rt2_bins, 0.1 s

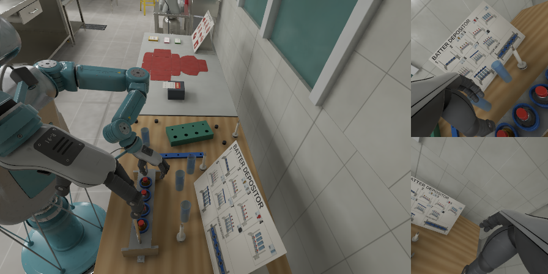R 553 -250 542, 0 0 -100, 100 0 0, 96, tips 15 -12 123, 21 106 124, 4 106 125. L 503 82 152, 2 0 -100, -99 -14 -2, 50, tips 15 -15 124, 24 -79 126, 6 -80 125. Base. Camera 707 -406 856, -4 73 -69, 98 16 11

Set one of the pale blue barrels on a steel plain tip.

0 128 128 128 128 128 128 0 128 128 128 128 128 128 128 128 128 139 133 129 128 129 115 108 128 128 128 128 128 128 128 128 128 128 128 128
